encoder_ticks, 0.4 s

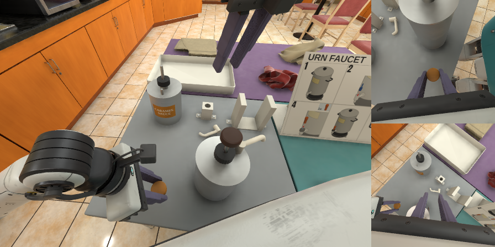R joints 122 50 -80 115 -72 103 61, 407 -199 320, 30 3 -95, 12 -99 0, 34. L joints 52 27 -62 137 -113 99 10, 275 11 65, 3 -34 -94, -100 -8 0, 40. Torso joints 311. Base. Head -17 50. Camera 143 -23 476, 61 -19 -77, -30 -96 0
3431,2621,1134,3352,1226,3216,2743,34,2640,2353,1341,3607,763,3178,2166,40,311,0,0,2048,1852,2616

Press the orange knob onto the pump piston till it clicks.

3431,2621,1134,3353,1225,3216,2743,34,2810,2311,1354,3452,862,3166,2227,29,312,0,0,2048,1853,2615
